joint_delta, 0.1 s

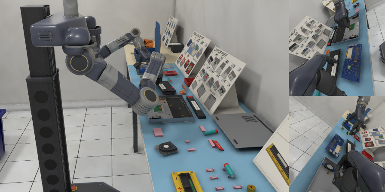R joints 0 56 -63 84 63 -71 -19, 405 162 76, 0 3 -100, 5 100 3, 0, tips 17 41 106, 20 50 107, 7 45 63, -10 42 56, -22 42 51. L joints 86 60 -57 80 88 -100 -66, 394 460 109, 0 0 -100, -59 80 0, 96, tips 15 9 124, 23 -103 125, 7 -103 125, -10 -41 66, -22 -39 59. Torso joints 529. Base. Camera 219 -1321 620, 9 93 -36, 100 -10 0

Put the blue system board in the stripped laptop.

R596473481581498469507501t503516489i503486489m500499501r500502499l500500500 L532454490583456542601500t500500500i500500500m500500500r500500500l500500500 B500500500
